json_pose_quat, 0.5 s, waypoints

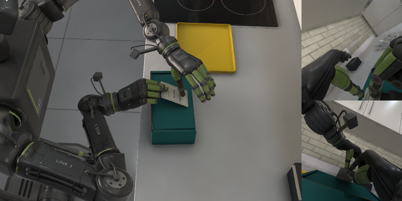R 459 31 119, 88 27 -39, 42 -7 90, 0, tips 16 41 124, 17 53 125, 7 45 65, -10 43 57, -22 41 52. L 545 0 144, 40 -51 -76, -46 60 -65, 96, tips 15 12 123, 21 -106 124, 4 -106 125, -13 -107 122, -28 -104 103. Base. Camera 450 -659 1023, -2 58 -81, 100 5 0
{"right": {"position": [0.459, 0.031, 0.119], "rotation": [0.285, 0.556, 0.622, 0.473], "gripper": 0.000, "thumb": [0.016, 0.041, 0.124], "index": [0.017, 0.053, 0.125], "middle": [0.007, 0.045, 0.065], "ring": [-0.010, 0.043, 0.057], "little": [-0.022, 0.041, 0.052]}, "left": {"position": [0.545, 0.000, 0.144], "rotation": [0.112, -0.302, 0.888, -0.328], "gripper": 0.096, "thumb": [0.015, 0.012, 0.123], "index": [0.021, -0.106, 0.124], "middle": [0.004, -0.106, 0.125], "ring": [-0.013, -0.107, 0.122], "little": [-0.028, -0.104, 0.103]}, "base": [0.000, 0.000, 0.000]}

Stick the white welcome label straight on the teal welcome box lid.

{"right": {"position": [0.450, 0.029, 0.102], "rotation": [0.284, 0.556, 0.621, 0.473], "thumb": [0.016, 0.045, 0.123], "index": [0.018, 0.049, 0.123], "middle": [0.007, 0.045, 0.064], "ring": [-0.010, 0.042, 0.057], "little": [-0.021, 0.041, 0.051]}, "left": {"position": [0.545, -0.001, 0.144], "rotation": [0.112, -0.307, 0.887, -0.327], "thumb": [0.016, 0.012, 0.123], "index": [0.021, -0.105, 0.124], "little": [-0.028, -0.104, 0.102]}}
